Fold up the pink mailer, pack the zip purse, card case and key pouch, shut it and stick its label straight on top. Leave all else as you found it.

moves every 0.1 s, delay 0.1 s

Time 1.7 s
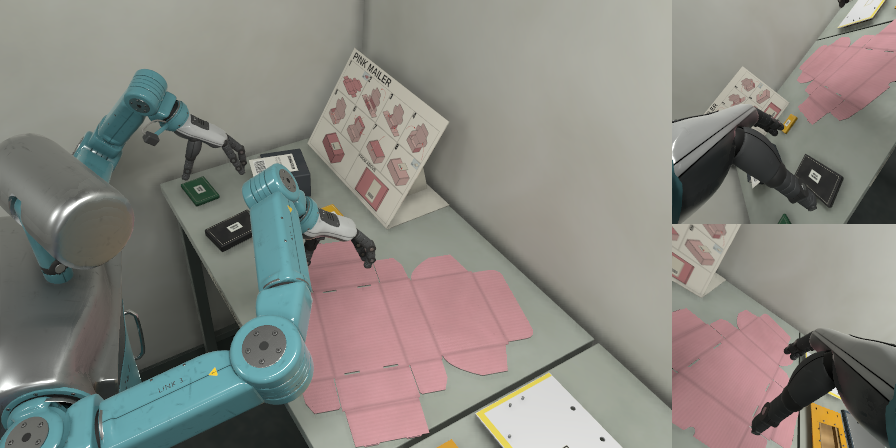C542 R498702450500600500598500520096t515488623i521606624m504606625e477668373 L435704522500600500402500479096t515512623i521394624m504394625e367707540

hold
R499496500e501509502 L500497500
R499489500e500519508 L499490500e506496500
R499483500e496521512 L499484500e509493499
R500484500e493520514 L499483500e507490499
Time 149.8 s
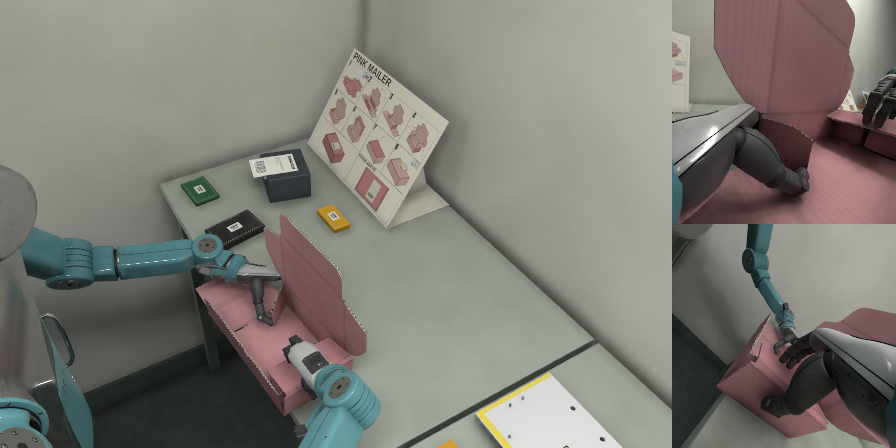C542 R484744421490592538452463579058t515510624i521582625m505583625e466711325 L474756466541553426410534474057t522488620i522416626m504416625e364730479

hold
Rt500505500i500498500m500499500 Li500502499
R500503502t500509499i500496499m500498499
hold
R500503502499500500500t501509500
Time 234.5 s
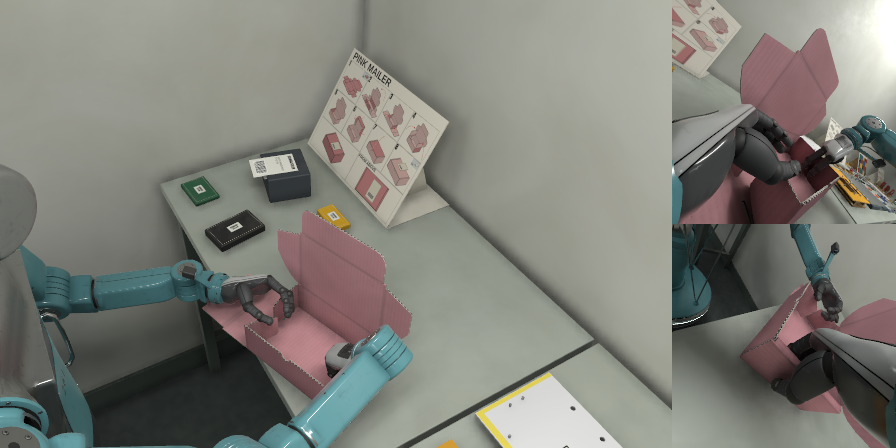C542 R506754421518598507432508573004t515538622i525555623m504558623e467706353 L470741454555506416417513446024t515473624i521434626m504434625e355738466

hold
R501502500
hold
Rt503521492 Lt494503500
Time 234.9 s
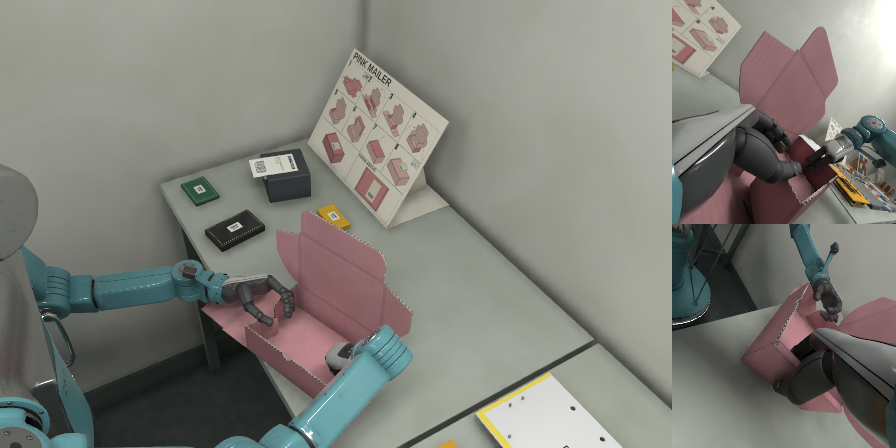C542 R506754421518598507432507573004t511538622i519555623m505558623e467707353 L470741454555506416417513446025t515474625i521434626m504434625e354738466

R501501500500500500500m500499501 Lm500499500
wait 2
Lt494502499
R501502500t502515494i501486493m500499499
R501506499499499500500t501504499i501496499m500500499 Lm499500500
R502509498t500499500i500501500m500501500
Rt500498500i500501500m500502500
R502505498500500501500t500498500i499501500m500502501 Lm499501500
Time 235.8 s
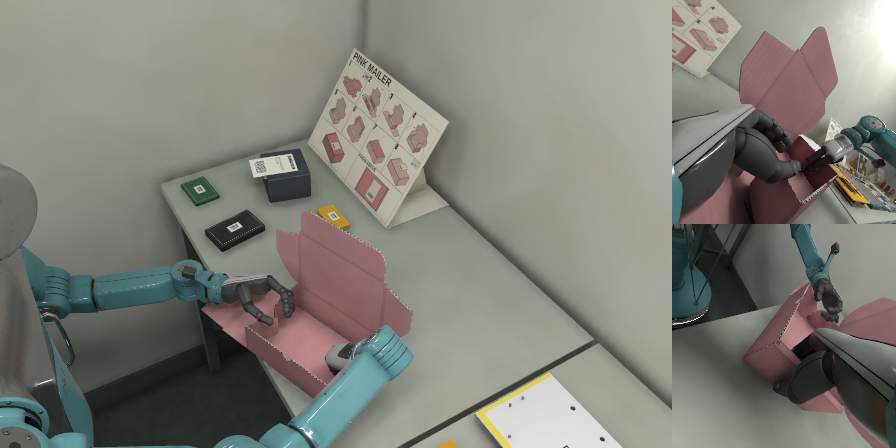C542 R506754421518598507432507573005t511537623i519556623m505559624e467706353 L470741453555506416417513446024t515472624i521434626m504433625e354738466

R501501499501500502500t500497500i500501500m500502500 Lt493504500
R501500500502500502500t500497500i500502500m500503500
hold
R501500501501500501500i500501499
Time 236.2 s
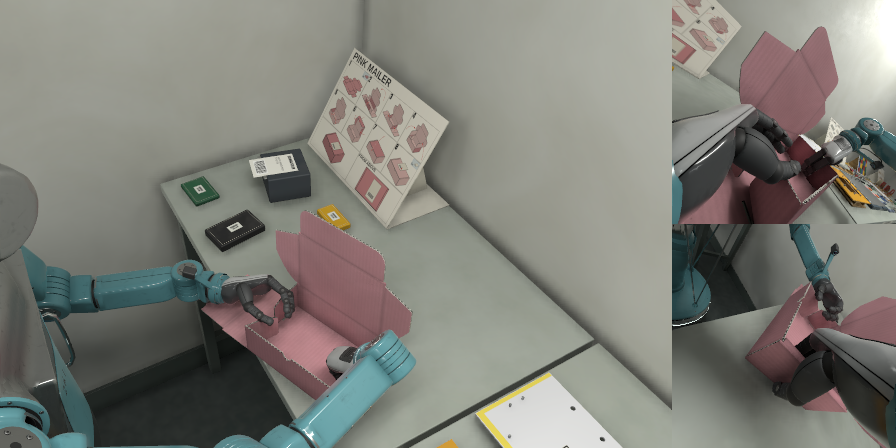C542 R506755421516598509432505573012t511534623i518560624m505562625e467707353 L470741453555506416417513446024t515473624i521434626m504434625e354738466

Lt494503500
Lm500499500
Lt494502500
Ri500498500
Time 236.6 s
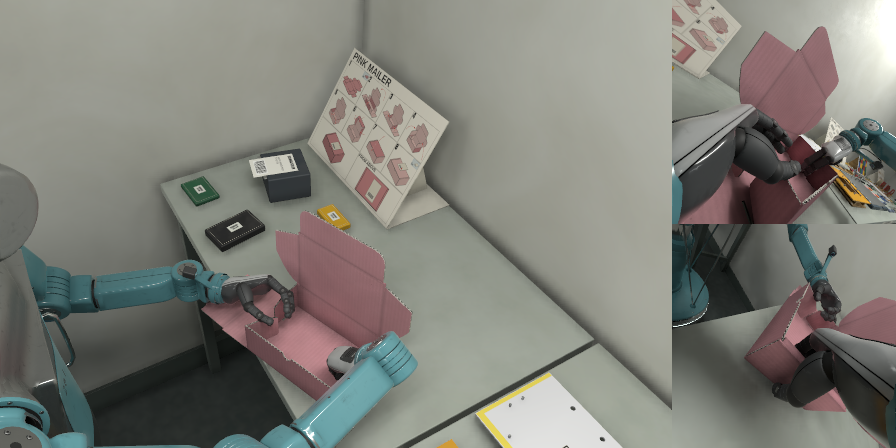C542 R506755421515598509432504573015t511533622i518562623m505564625e467706354 L470741453555506416417513446024t515473624i521434626m504434625e354738466

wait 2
R500500500i499498499
Ri499497499
hold
Lt494502500m500501500
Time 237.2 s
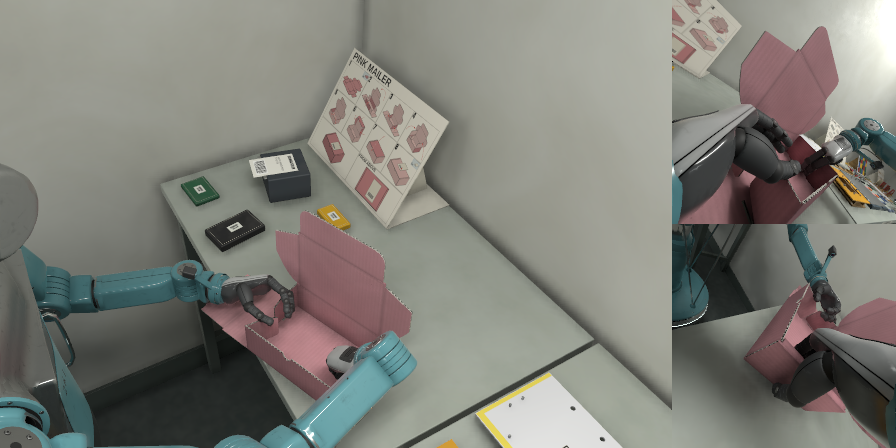C542 R506755421516598509431504573015t511533622i517561623m505564625e467707353 L470741453555506416417513446024t515472624i521434626m504433625e354738466

hold
Ri501497500
R500500499
R499500498500499501500
R498499496501498501500 Lm499500500
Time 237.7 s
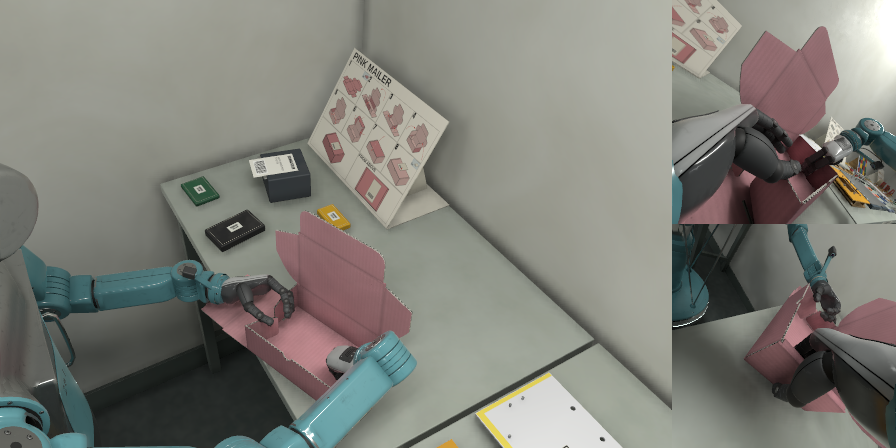C542 R506755421516598509431504573014t511533622i518560624m505564625e467707353 L470741453555506416417513446024t515472624i521434626m504434625e354738466

R498499496501497501500
R498499495501497502500i500498499 Lm499499500
R498499496501498502500
hold
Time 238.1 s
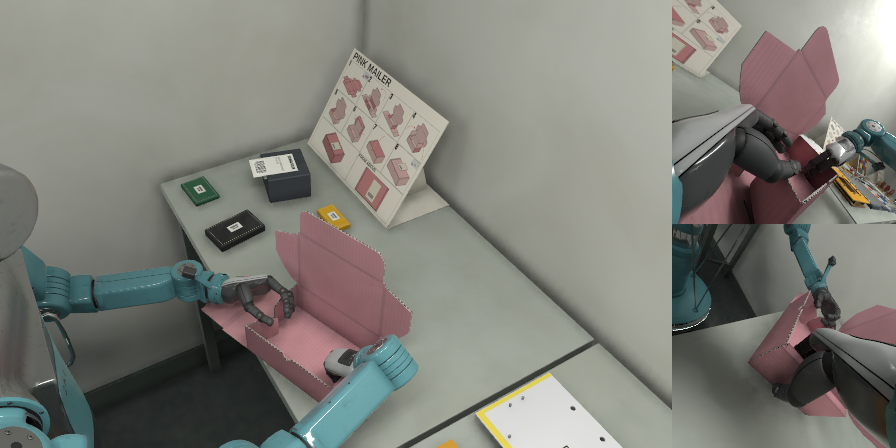C542 R505754419513598512429501570014t511533622i518560624m505564625e467707352 L470741453555506416417513446024t515472624i521434626m504434625e354738466

R500500499500499500500
Rt502498501i501500500 Lt494503500
Rt504501502i503506502m499497501
hold
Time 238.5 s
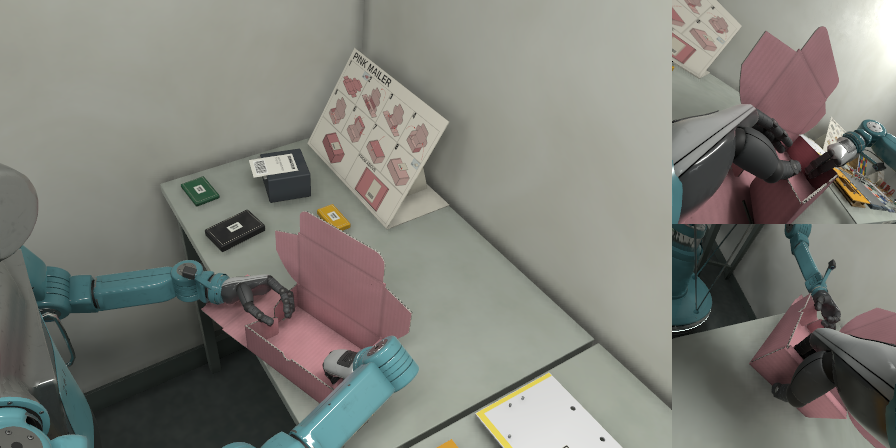C542 R504754418513598512428501569015t512532623i518561624m505564625e467708351 L470741453555506416417513446024t515473625i521434626m504433625e354738466

Rt503503501m499496500
Rt501505500m500501499
Rt501505500
Rt500504500m500501500
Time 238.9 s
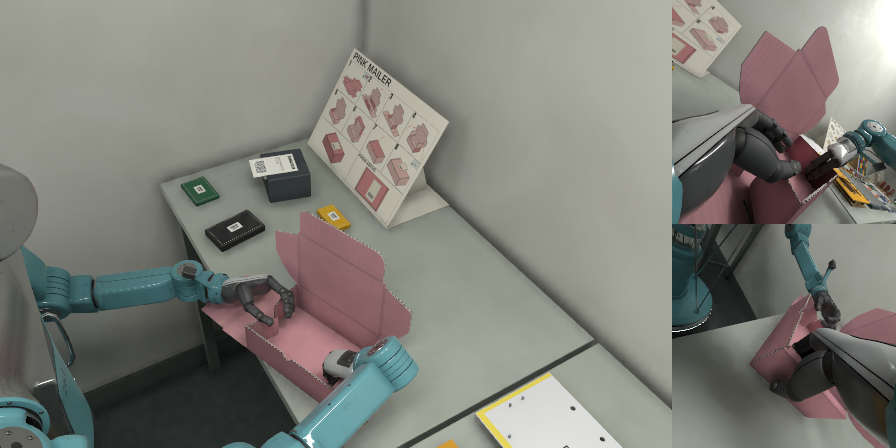C542 R504754418513598512428501569014t515536624i521566625m504563625e467708351 L470741453555506416417513446024t515473625i521434626m504433625e354738466

Rt500500499i500499500
Rt501511496i500492498m500494499
Rt502522490i500485495m500491496
Rt503528487i499482493m500489495
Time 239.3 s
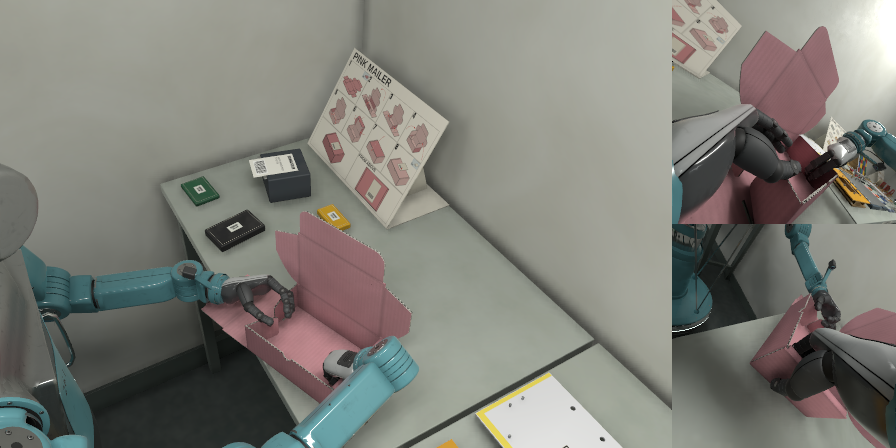C542 R504754418513598512428501569009t515539624i521562625m504562625e467708351 L470741453555506416417513446024t515473625i521434626m504433625e354738466

Ri499487495 Lt493503499
Ri499486495
R500500501
Rm501492497
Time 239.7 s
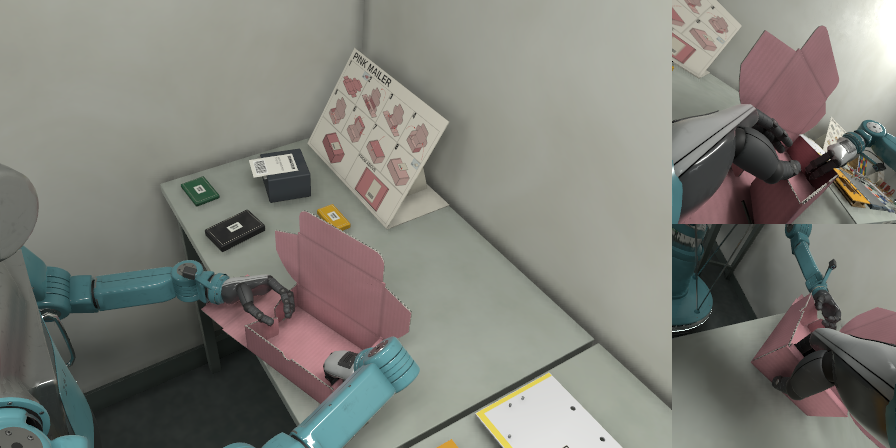C542 R505754418513598512428501569004t515541623i520559624m504561624e467708351 L470741453555506416417513446024t515472624i521434626m504433625e354738466

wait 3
R500501502
Lm500501500
hold
hold
L499500500t494503500
L500494499500501501500m500499500
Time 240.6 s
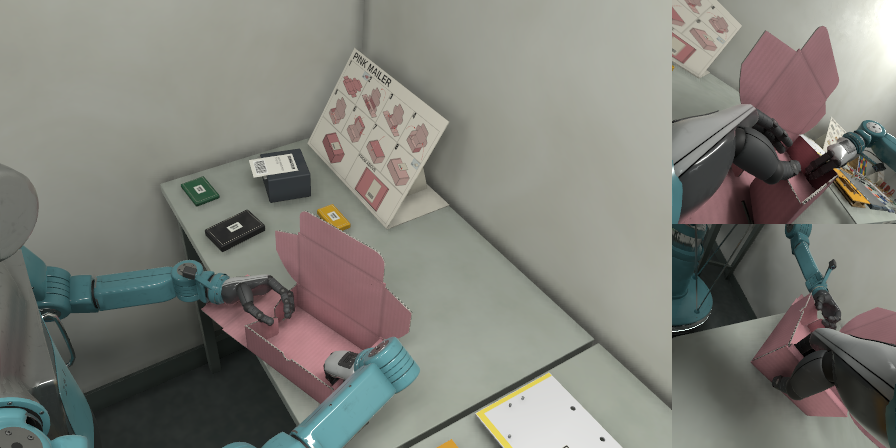C542 R505754418512598512428501569004t515541623i520559624m505560624e467707351 L470741453555506416417513446023t515472624i521434626m504434625e354738466

L502488498503502500500t495502500
L505483498506503499500t498500500
L508486496511505499500t504499501
L511491495515506499500t505498501
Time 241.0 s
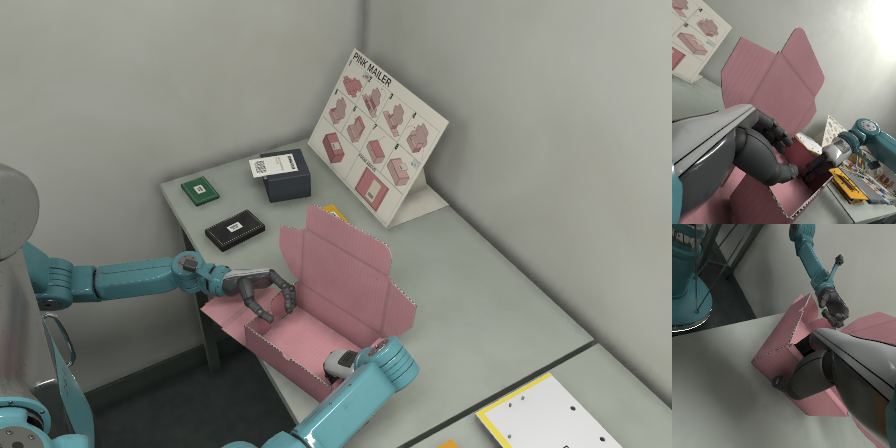C542 R504754418512598512428501569004t515541623i520559624m505561624e467707351 L471737453552511415415515449026t509475624i521434626m504434625e355736471

L512493495516507499500t505499500
L511493495517507499500
L511494494517507499500
L511494494517507499500
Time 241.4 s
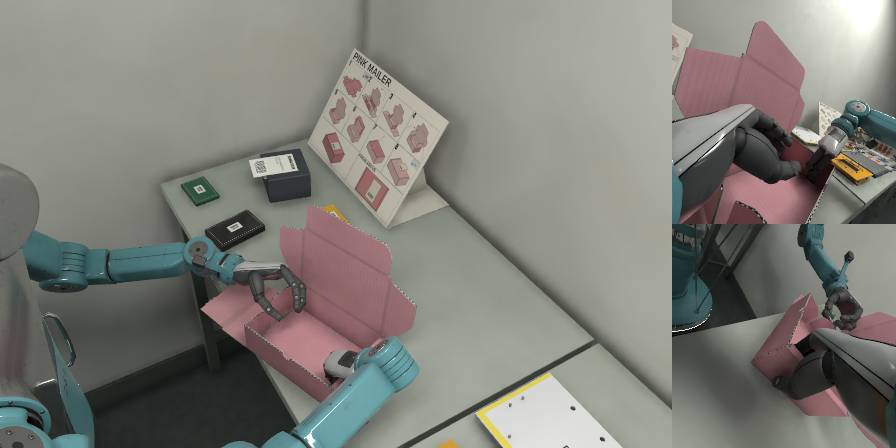C542 R505754418512598512428501569004t515541623i520559624m505561624e467707351 L476734450544529415411527463024t515473624i521434626m504433625e361732478

L512494494517506499500
L511494494517506499500
L511494494517507499500
L512494494517507500500
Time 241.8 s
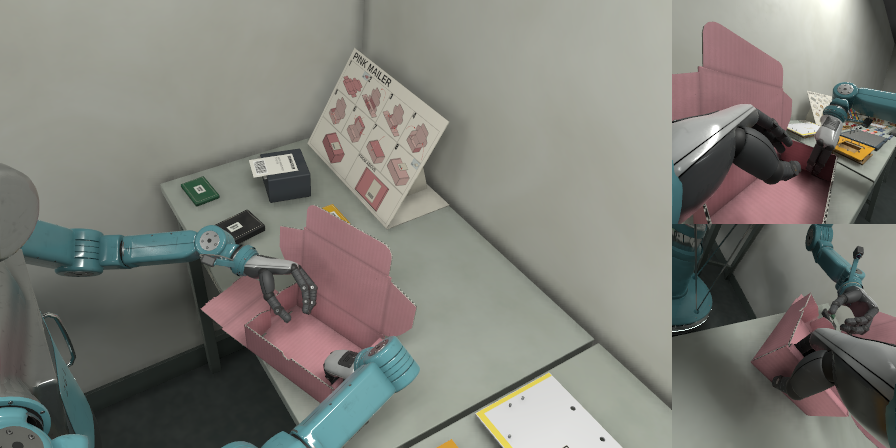C542 R505754418512598512428501569004t515541623i520559624m505561624e467707351 L481732447536552423409537482025t515473624i521434626m504433625e369726483

L513495493517507500500
L514497491517507499500
L516500490517507499500
L518501490517506499500
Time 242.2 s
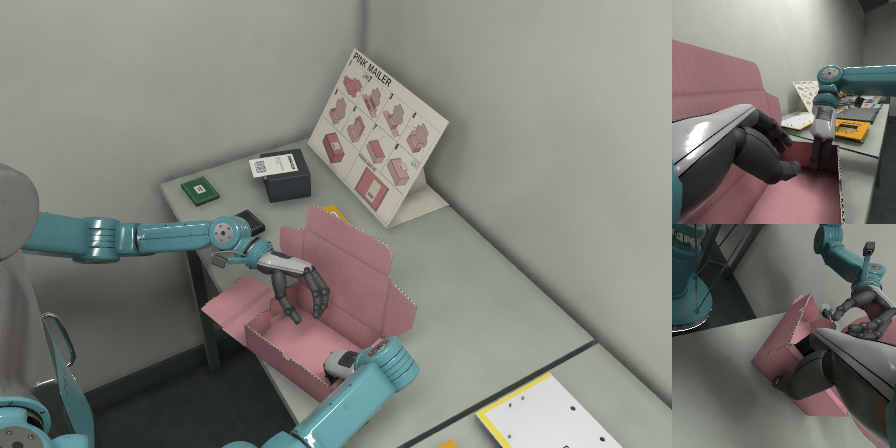C542 R505754418512598512428501569004t515541623i520559624m505561624e467707351 L485731445530568433408540499025t515473624i521434626m504433625e379720486

L519502490517506499500
L519502489517507499500
L519502489517507499500
L519502490517507499500
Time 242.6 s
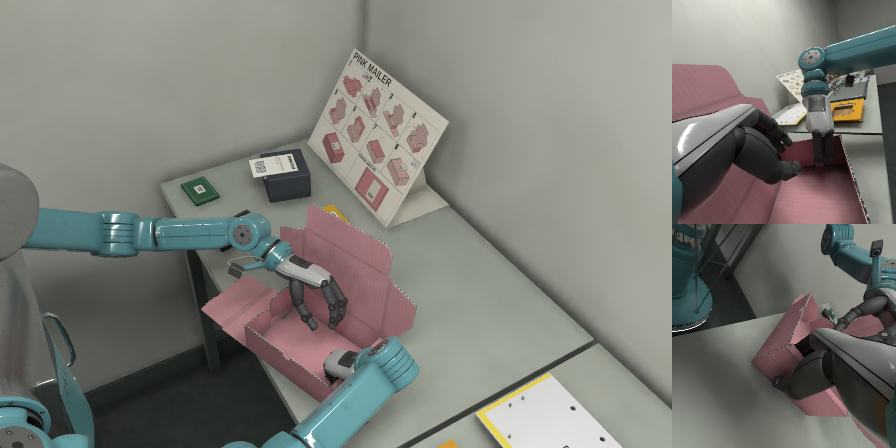C542 R505754418512598512428501569004t515541623i520559624m505561624e467707351 L493732441526582449410540519025t515473624i521434626m504433625e390714483

L519502489517506499500
L519502489517506499500
Rt504524489m500491496 L518502489517507500500
L518503489516507500500
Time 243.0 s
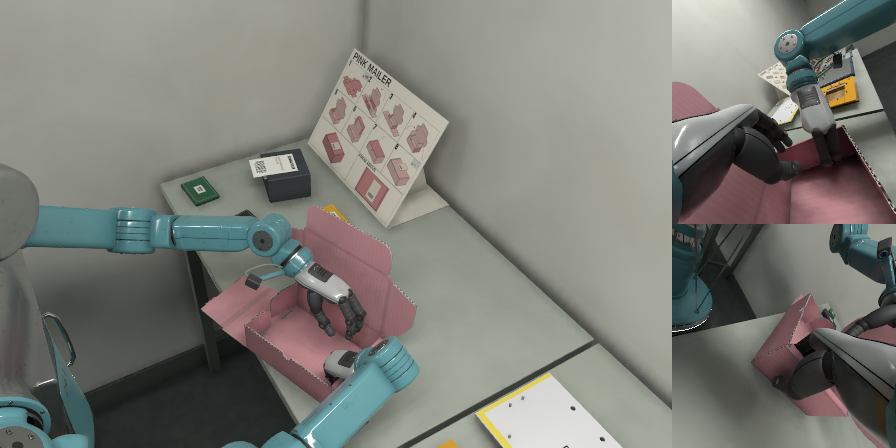C542 R505754418512598512428501569004t515541623i520559624m505561624e467707351 L502734436523593471414533539025t515473624i521434626m504433625e401707478

L516505490513505499500
L514508492509503499500
L510508494505501499500
L506507496
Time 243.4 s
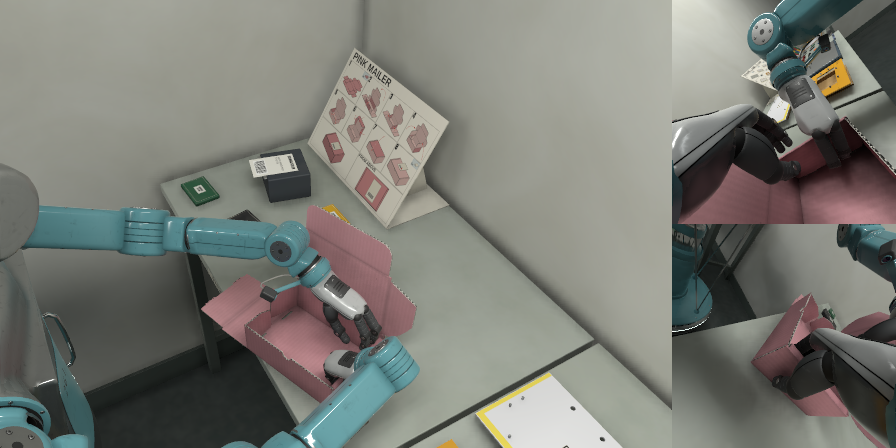C542 R505754418512598512428501569004t515541623i520559624m504561624e467707351 L508736433522596485417527550025t515473624i521434626m504433625e409701471

L502504499500500500500
L501502500
hold
hold
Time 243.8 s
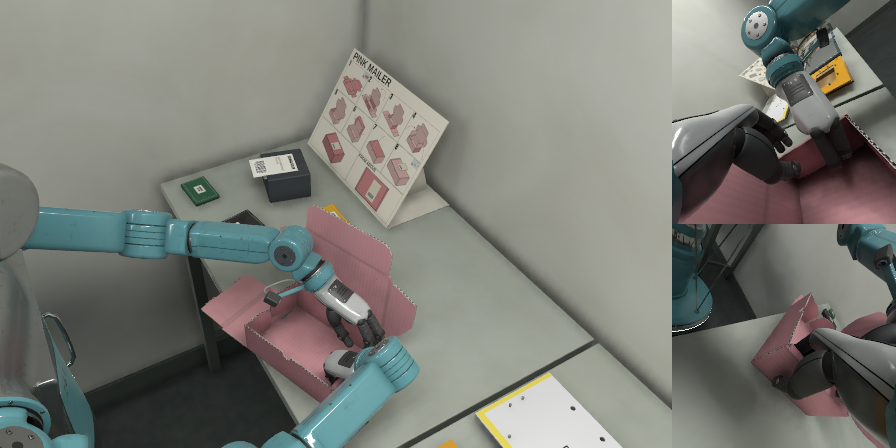C542 R505754418512598512428501569004t515541623i520560624m504561624e467707351 L509738432522597486418526550025t515473624i521434626m504433625e410700469

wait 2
L499500500
hold
L499500500
hold
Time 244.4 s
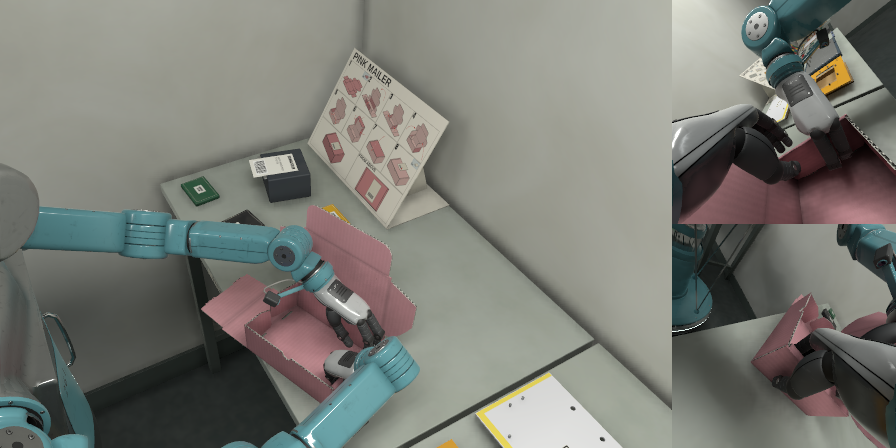C542 R505754418512598512428501569004t515541623i520559624m504561624e467707351 L509738432522596486418526550025t515473624i521434626m504433625e410701469

hold
L500501500501502501500
L501502500502504502500
L502503500502505503500
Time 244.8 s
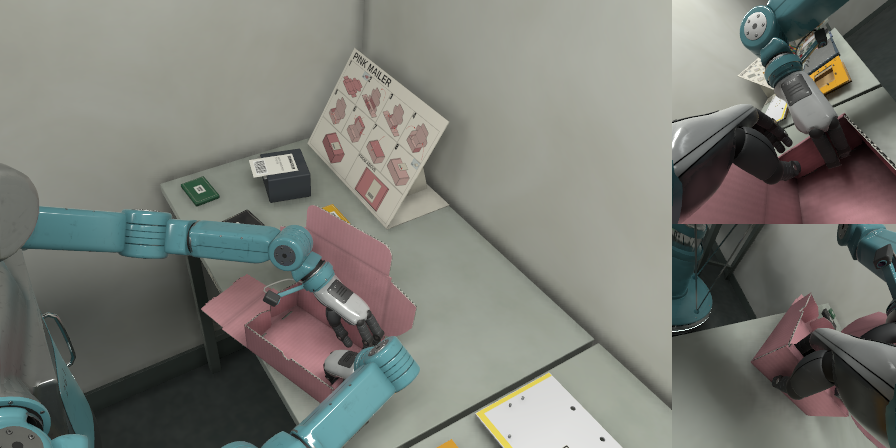C542 R505754418512598512428501569004t515541623i520559624m504561624e467707351 L509738432521597487418525552025t515473624i521434626m504433625e410700469

L502504501502506503500
R500501500 L501505500e506493496
R500502500 L500507500500502501500e503495499
L500510501e501498499
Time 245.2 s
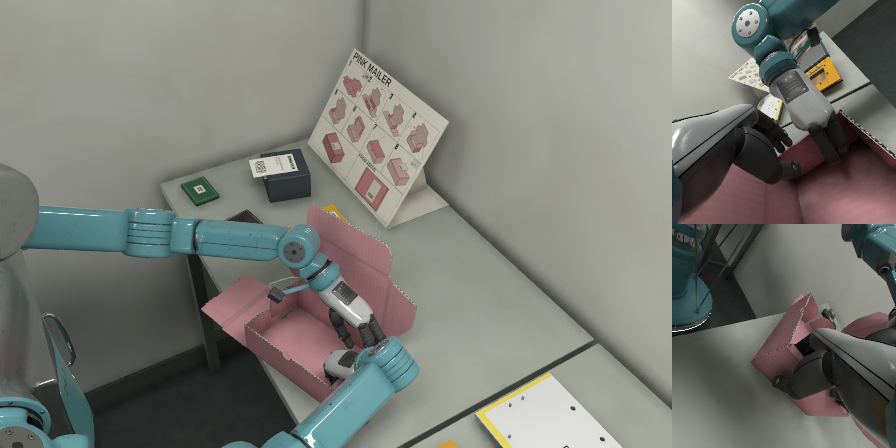C542 R505754418512598512428501569004t515541623i520560624m504561624e467707351 L510739432518598487421522558025t515473624i521434626m504433625e413697466

R500503500 L500513501e500501499
L499514501e500502498
R500504500 L498515502m500499503
hold
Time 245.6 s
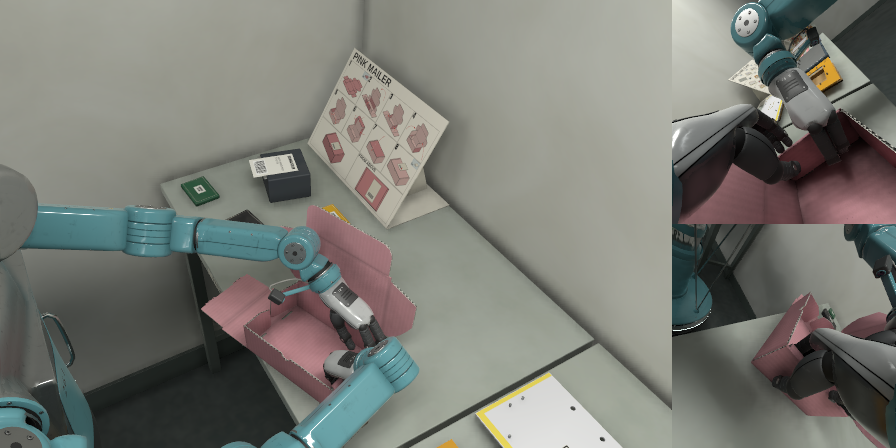C542 R505754418513598512428501569004t515541623i520559624m504561624e467708351 L510740432519597487422523558024t515473624i521434626m504435623e414696466

hold
L498515502m499498504
R501505500499500500500 L497516503m499497505
L497518503
R500506500498500499500 L497520504m500496505
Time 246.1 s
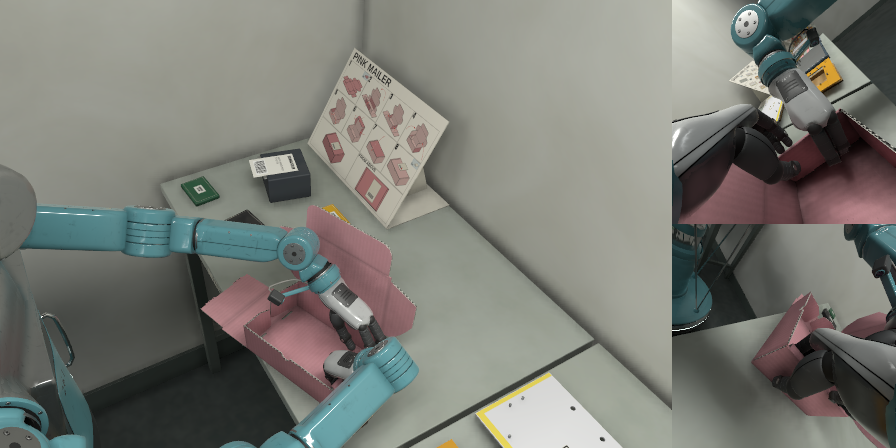C542 R505754418513598512428501569003t515541623i520559624m504561624e467707351 L510740432520597487422524558024t515473624i521434626m504435623e414696466

R500507500 L497520503
R500508500498500499500 L497521504
L497522504
L497523504
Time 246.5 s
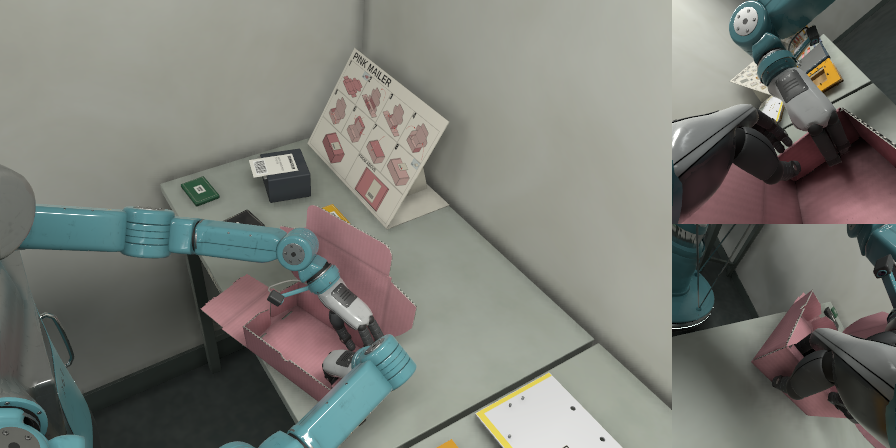C542 R504754418515598511428504569003t515541623i520559624m504560624e467708351 L510740432521597486423525558025t515473624i521433626m504433625e413697466

Lm500498504
hold
hold
L496514503502501506500i500501499
L496505503503502507500e505489500
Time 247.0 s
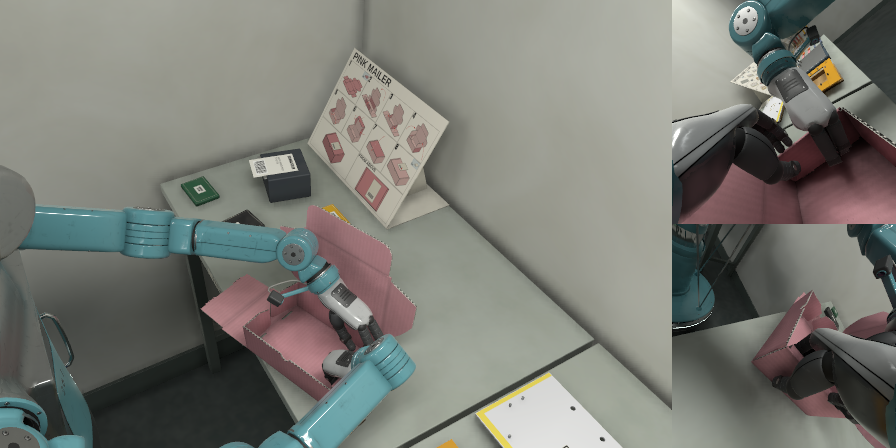C542 R504754418515598511428504569003t515541623i520559624m504560624e467708351 L510740432521597486423526558025t515473624i521433626m504433625e413697466

L497498502503503506500e506486501
L498493501502503505500
L498493500501502503500
L498496501m500503498
